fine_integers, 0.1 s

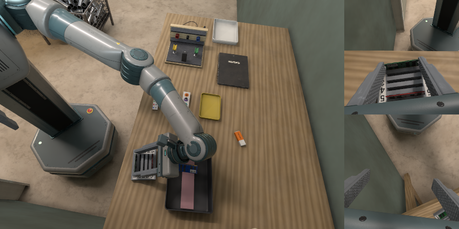R 440 -44 1091, 0 0 -100, 0 100 0, 128. L 675 212 880, -49 -56 -67, -75 66 0, 69. Camera 849 188 1512, -33 34 -88, 68 73 3
43961,-4378,109054,15,-31407,33,12800,67476,21224,88012,9577,-21370,4294,6888

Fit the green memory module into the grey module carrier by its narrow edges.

43958,-4368,109052,14,-31416,19,12800,67462,21180,87534,9574,-21382,4290,6601
